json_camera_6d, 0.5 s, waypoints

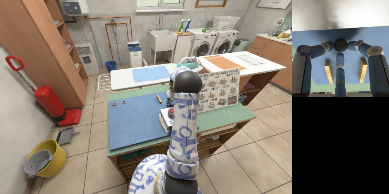R 195 59 867, 1 73 68, -94 -22 24, 24, tips 0 -22 146, 19 13 146, -14 8 144. Base. Camera 685, 0 -73 -68
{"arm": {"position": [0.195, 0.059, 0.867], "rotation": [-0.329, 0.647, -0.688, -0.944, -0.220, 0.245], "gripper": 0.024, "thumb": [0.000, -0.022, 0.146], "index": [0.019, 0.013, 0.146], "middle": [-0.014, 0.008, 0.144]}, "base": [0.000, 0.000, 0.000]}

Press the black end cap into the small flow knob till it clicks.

{"arm": {"position": [0.192, 0.065, 0.879], "rotation": [-0.330, 0.644, -0.690, -0.944, -0.227, 0.240], "gripper": 0.024, "thumb": [0.000, -0.022, 0.146], "index": [0.019, 0.013, 0.146], "middle": [-0.014, 0.008, 0.143]}, "base": [0.000, 0.000, 0.000]}
